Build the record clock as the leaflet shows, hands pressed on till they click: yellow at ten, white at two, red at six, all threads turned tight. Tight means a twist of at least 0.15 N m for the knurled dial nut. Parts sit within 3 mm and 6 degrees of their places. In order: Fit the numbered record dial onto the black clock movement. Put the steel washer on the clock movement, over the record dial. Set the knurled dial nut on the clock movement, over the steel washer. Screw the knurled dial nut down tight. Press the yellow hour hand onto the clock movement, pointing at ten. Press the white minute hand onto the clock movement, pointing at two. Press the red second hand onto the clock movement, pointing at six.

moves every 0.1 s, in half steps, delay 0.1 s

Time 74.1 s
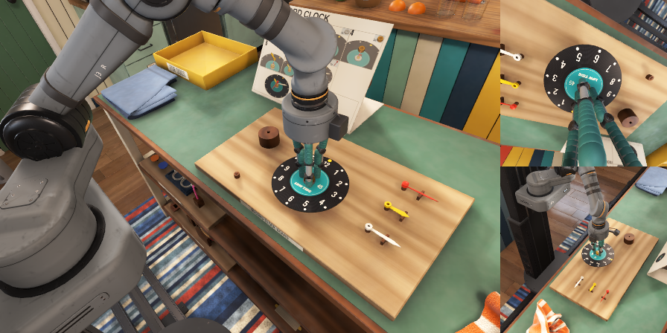C545 R518629364500600500405500467021e470520356

R500498500
hold
hold
hold
R500474500
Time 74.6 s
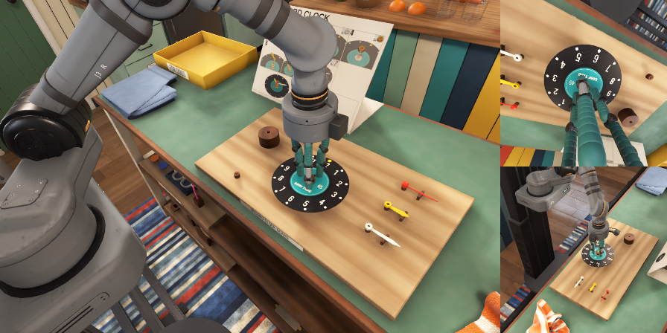C545 R518628364500600500405500468034e470520356

R502452500502494498493
R511452495500462486500
R523466489497428472500
R533480486492406465500
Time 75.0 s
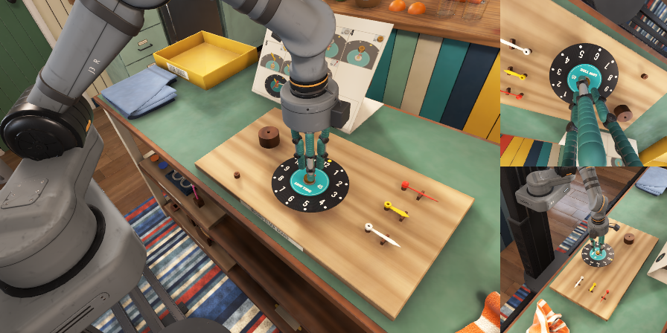C545 R520621363505600500410505457027e466516355

R536490485485398464500e460488483
R536496485478396468500e472500485
R534500486471396475500
R535502488466394482500
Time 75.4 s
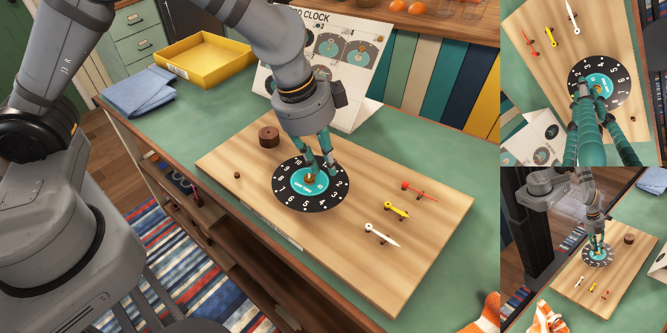C545 R527618360529596503465514407026e458513352

R535504488462394485500
R535506488460396489500
R533508486459398491500
R535508488459398493500
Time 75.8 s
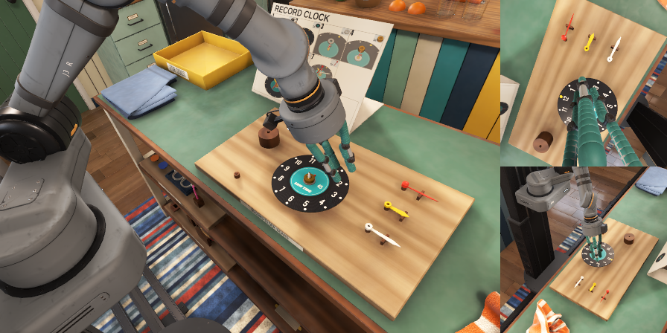C545 R534619357536593504542487410026e460514351

R535510490459398497500e530516496
R533510490460398499500e532520496
R533510488460400501500e536520498
R535510488462400505500
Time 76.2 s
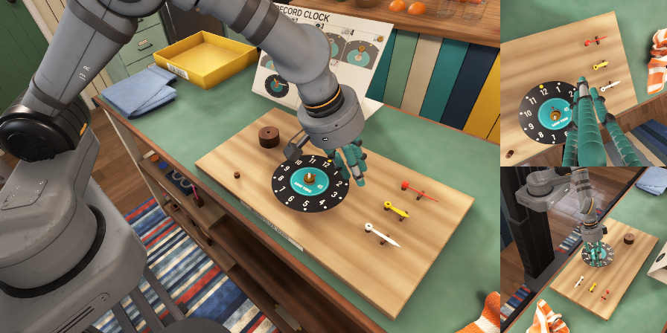C545 R542621355536593503590467472026e467517350

R535514488465400508500
R537516487469402514500
R537516487474408519500
R535516490481418523500
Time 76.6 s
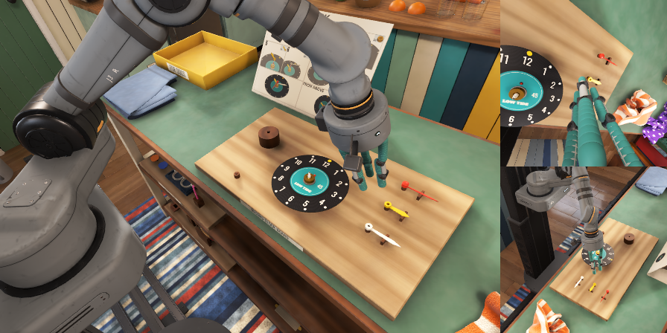C545 R549624352526596502584476548026e479521349

R533518490485426524500
R527518491491436521500
R521520493496448517500
R516520498499464512500e552510483
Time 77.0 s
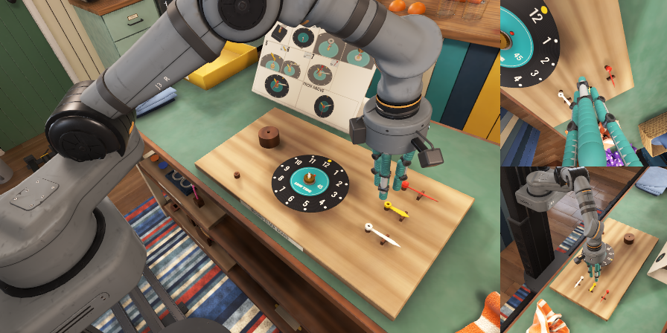C545 R556628349508600500547496588027e497528347

R508520499499478508500e546492482
R506522497500488504500e532492484
R502526498500492502500e521504491
R500518500
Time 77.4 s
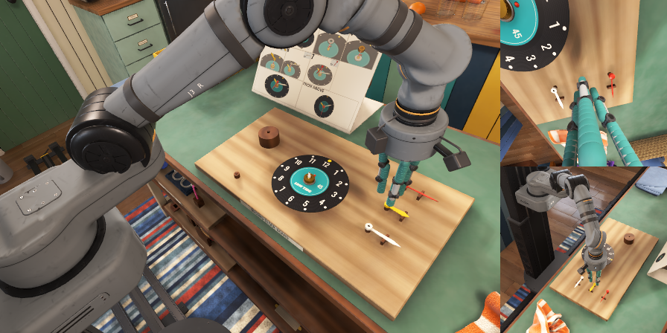C545 R559632349500600500529500596026e507529343

hold
hold
hold
R500508500
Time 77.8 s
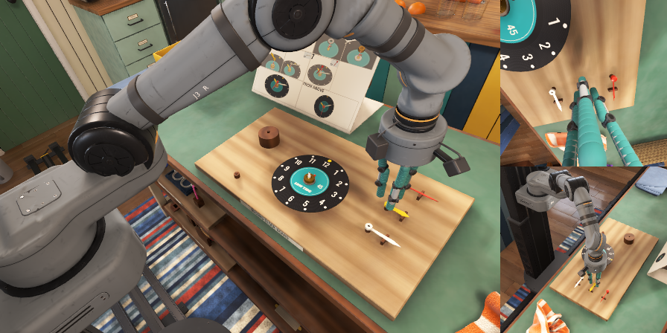C545 R559635349500600500527500596026e508530343

R498518500
R498520500
R500518498502502500500
R500510498
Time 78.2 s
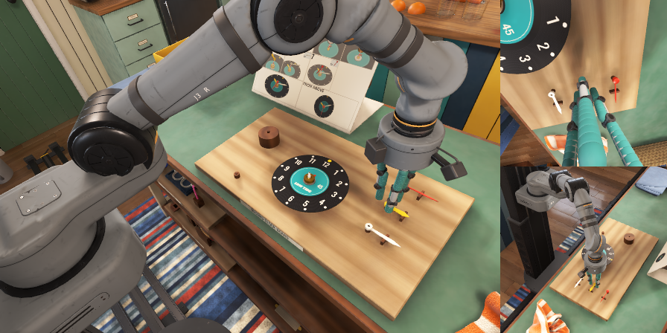C545 R558637349500600500527500596026e509531343

R500502498500500500500
hold
R500500502500500500473
hold
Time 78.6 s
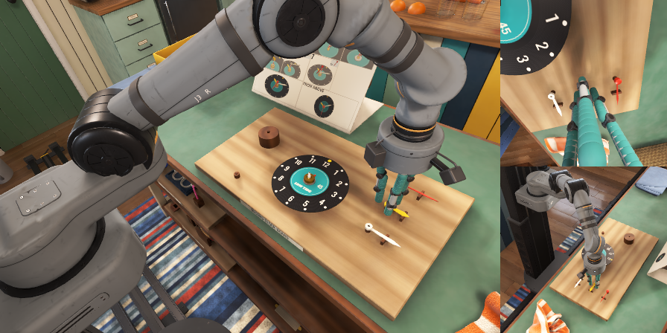C545 R558639348500600500528500596027e509532343

hold
hold
hold
hold
